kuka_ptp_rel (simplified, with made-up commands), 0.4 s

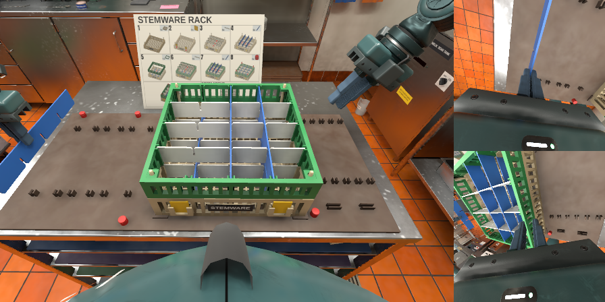R joints 106 54 -107 83 127 -74 23, 519 -245 214, 1 50 -86, -1 -86 -50, 15. L joints 109 66 -120 78 101 -79 8, 483 480 129, 1 -1 -100, -1 -100 1, 2. Torso joints 468. Base. Head 0 48. Camera 108 0 504, 67 0 -74, 0 -100 0

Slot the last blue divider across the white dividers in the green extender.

R: PTP_REL {A1 0.04, A2 -0.04, A3 0.01, A4 -0.06, A5 0.03, A6 -0.07, A7 0.01}
L: PTP_REL {A1 9.15, A2 -2.94, A3 1.98, A4 6.63, A5 2.32, A6 -9.16, A7 9.35}
L: GRIP(0.0)
